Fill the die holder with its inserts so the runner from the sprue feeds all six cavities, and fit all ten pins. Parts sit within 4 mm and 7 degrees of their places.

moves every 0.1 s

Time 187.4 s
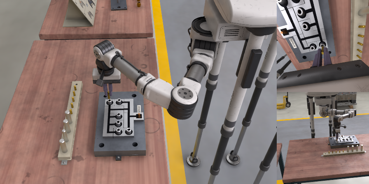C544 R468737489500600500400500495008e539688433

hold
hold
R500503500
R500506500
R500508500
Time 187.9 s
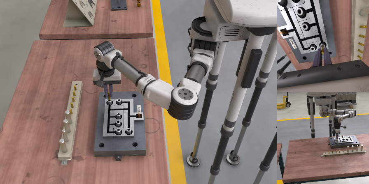C544 R468738489500600500400500496008e539689433

R500508500
R500509500
R500511500
R500514500
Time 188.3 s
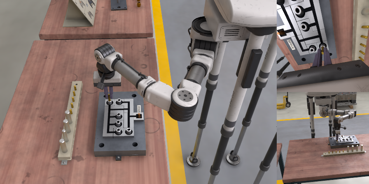C544 R468741489499600500400499495008e539691433

R500515500
R500513500
hold
hold
R500503500
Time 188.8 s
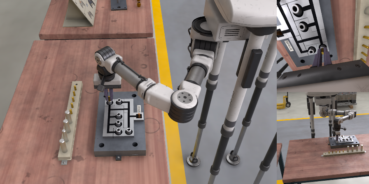C544 R468744489499600500400499496008e539693433

R500500500
hold
hold
R500499500500500500510
R500498500500500500508
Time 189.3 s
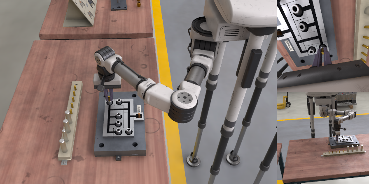C544 R468744489500600500400500496008e539693433

hold
hold
hold
hold
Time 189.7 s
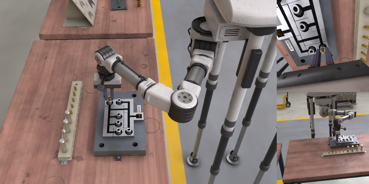C544 R468743489500600500400500496016e539692433

hold
hold
R500488500
R497477502
R481476512
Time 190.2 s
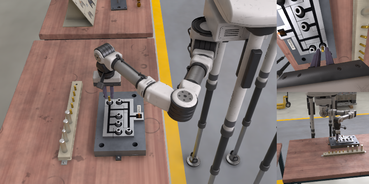C544 R468739490499600500400499495016e538690433

R463484524500500500506e459487519
R450497533e447491528
R446508535e447499532
R445514536e446505538
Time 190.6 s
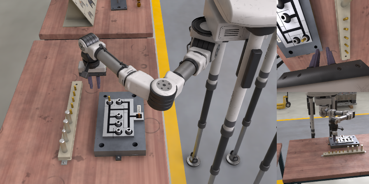C544 R450736501500600500400500496022e519687443

R445517535e452506539
R451517532e459505538
R459517526
R471516518
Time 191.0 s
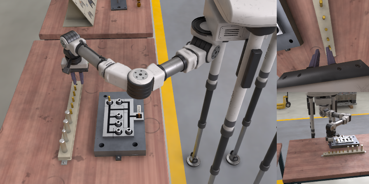C544 R430743514500600499400500496022e501689458

R482515511
R492509505
hold
R500501499
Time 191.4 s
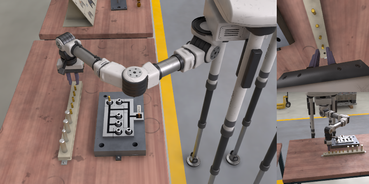C544 R425747517500600499400500496022e498692463

hold
hold
R500500500
R500505500
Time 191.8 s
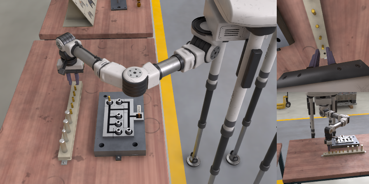C544 R425747517499600499400499496022e498692462

R499516500
R499521500
R500517500
R500509500500500500478
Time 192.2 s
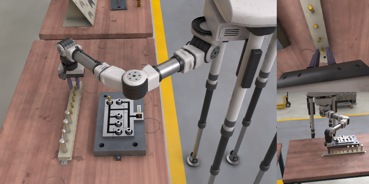C544 R425754517499600499400499496022e498696462

R500505500
hold
R500501500
hold
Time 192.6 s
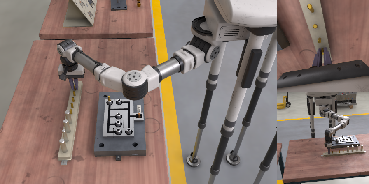C544 R425755517500600499400500496008e498696463

hold
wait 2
R500486500
R504472498
R520465490
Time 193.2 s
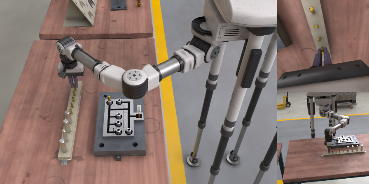C544 R425749516499600499400499496008e498694462

R539469480e528485468
R551473473e540487459
R557478470e544490460
R559480470e548492462
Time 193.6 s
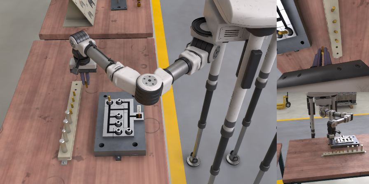C544 R444738507499600499400499495008e512689448

R559480470
R560483470
R558487471e558489472
R550498475e554483479
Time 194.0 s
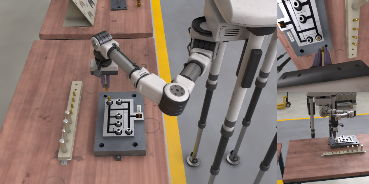C544 R468731495499600500400499495008e535686435

R540509480e545492485
R523517489e527504491
R508519495
R500513499
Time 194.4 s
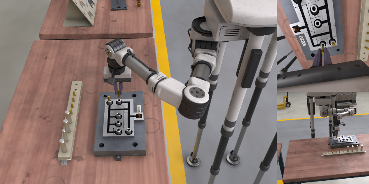C544 R479736490500600500400500495008e547686431

hold
hold
hold
R500502500
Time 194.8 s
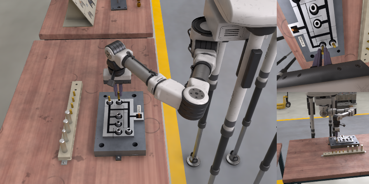C544 R478737490500600500400500495008e547686431

R500505500
R500507500
R500508500
R500509500
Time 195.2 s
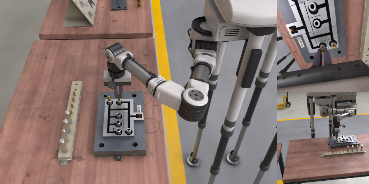C544 R479740490500600500400500496008e547688431

R500511500
R500515500
R500517500
R500515500
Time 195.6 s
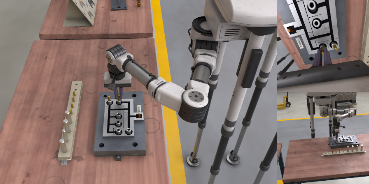C544 R479742490499600500400499496008e547689430

R500512500
hold
hold
R500512500
R500514500
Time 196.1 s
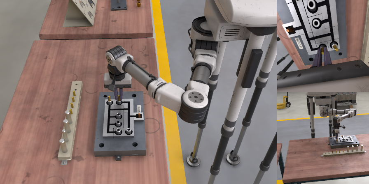C544 R479744490499600500400499496008e547690430

R500514500
hold
hold
R500506500
R500501500
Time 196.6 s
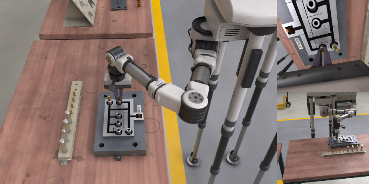C544 R479744490499600500400499496008e547691430

R500499500
hold
hold
R500499500500500500510
R500498500500500500508
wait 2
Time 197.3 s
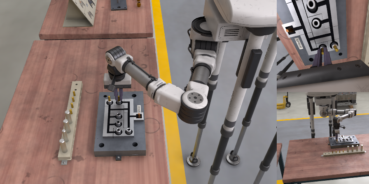C544 R479744490500600500400500496008e547691430

hold
hold
hold
hold
R500487500
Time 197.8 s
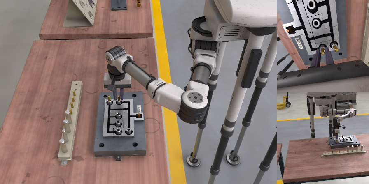C544 R479743490500600500400500496016e547690430

R496475502
R476475508e476484508
R454485516500500500506e454488517
R438498521e441494525
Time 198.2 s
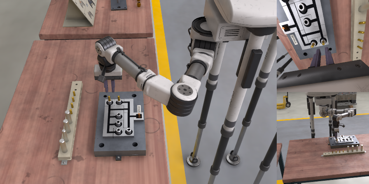C544 R466734494500600500400500495016e538685434

R434509523e441502529
R433515523e444503533
R434517522
R439517520
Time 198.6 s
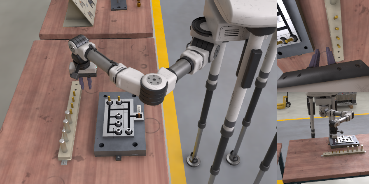C544 R439740503500600500400500496022e514686447

R449517517
R464517512
R477515507e486505515
R489510502
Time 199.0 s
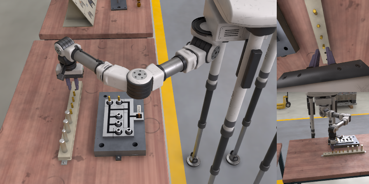C544 R426746507500600499400500496022e502690458

R497504500
hold
hold
R500511500
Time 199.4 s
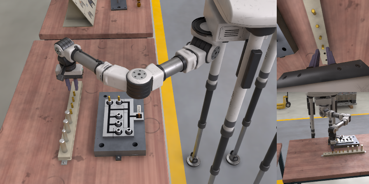C544 R425747507499600499400499496022e502690458

R500520500
R500521500
R500514500500500500478
R500507500
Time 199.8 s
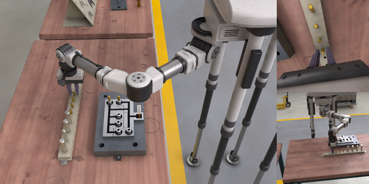C544 R425754507500600499400499496022e502694458

R500503500
R500501500
hold
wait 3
R500487500
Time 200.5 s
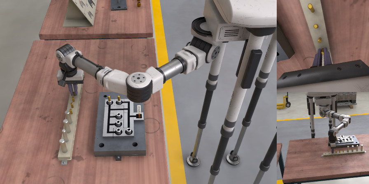C544 R425754507499600499400499496008e502694458

R503473498e503484497
R518467487e514480485
R537471473e532482469
R549478463
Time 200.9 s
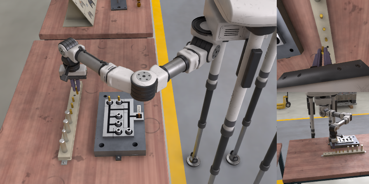C544 R433743502499600499400499496008e508688452

R553482461
R555486460
R556487460e558494468
R556488460e561494472
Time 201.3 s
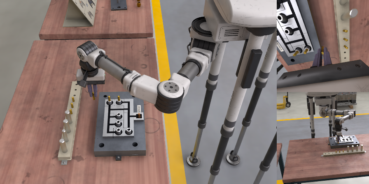C544 R452737488499600499400499495008e531686437

R555489461e562496477
R549495465e557501483
R542501470
R529507479
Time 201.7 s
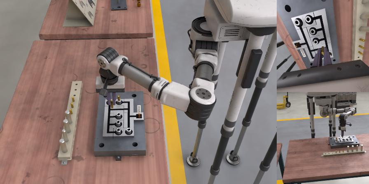C544 R473734474499600500400499495008e554686429

R517510487
R507509495
hold
hold
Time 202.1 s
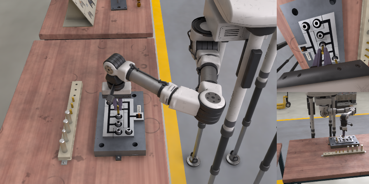C544 R479737469500600500400500496008e560688428

hold
R500503499
R500506499
R500508500
R500508501
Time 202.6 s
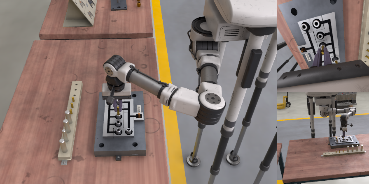C544 R479739469500600500400500495008e560689428

R499509500
R499511500
R499514500
R500516500
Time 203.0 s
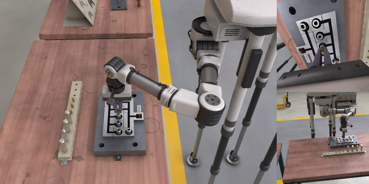C544 R479741469499600500400499495008e560691428

R500519500
R499520500
R499516500
hold
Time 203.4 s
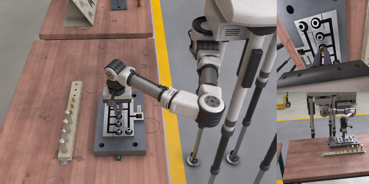C544 R479744469499600500400499495008e560693428

hold
R499507500
R499501500
R500500500
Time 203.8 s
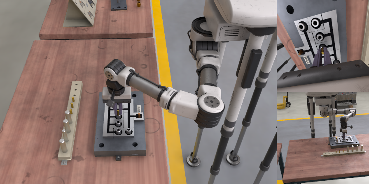C544 R479744469500600500400500496008e560693428

hold
hold
R500499500500500500510
R500499500500500500508
R500498500
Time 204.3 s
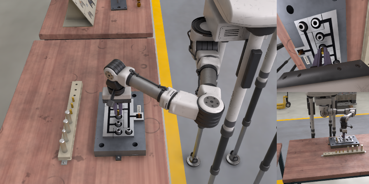C544 R479744469500600500400500496008e560693428

hold
R500499500
hold
hold
hold
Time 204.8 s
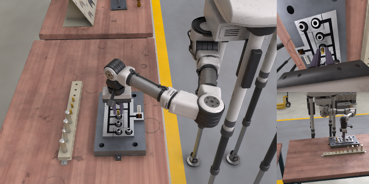C544 R479743469500600500400499496016e560692428

R500489500
R497479502
R482475510
R465481519500500499506e458485508
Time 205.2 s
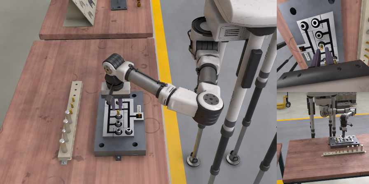C544 R478738470499600500400499495016e557689429

R452493526e444488514
R446504530500500500500e441497518
R444511531e442502522
R444513531e444503526
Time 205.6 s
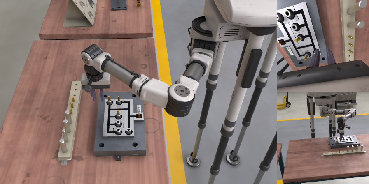C544 R456736482500600500400500496022e533687435

R444514530e446505530
R446514530e449505533
R453515527e458505531
R461515522
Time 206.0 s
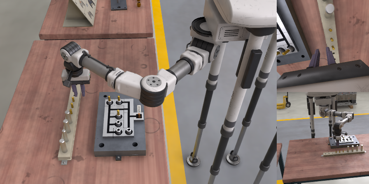C544 R436741492501600500400501495022e512688448

R472514514
R483513508
R492508503
hold
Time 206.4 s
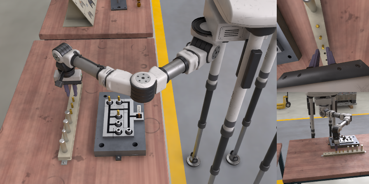C544 R426747498500600499400500495022e505691454

hold
hold
R500511500
R500521500
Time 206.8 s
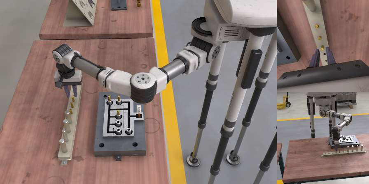C544 R426749498500600499400500496022e505692454

R500521500
R500514500500500500478
R500507500
R500503500
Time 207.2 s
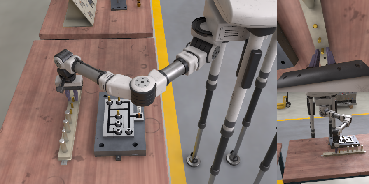C544 R426755498500600499400500496022e505696454

R500501500
hold
hold
hold
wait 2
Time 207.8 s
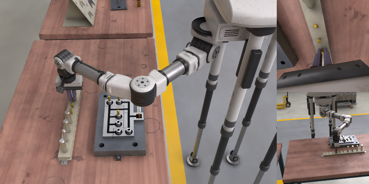C544 R426755498500600499400500496008e505696454

R500486500e500490499
R503472497e503484497
R519466486e517482484
R537472473e534487470
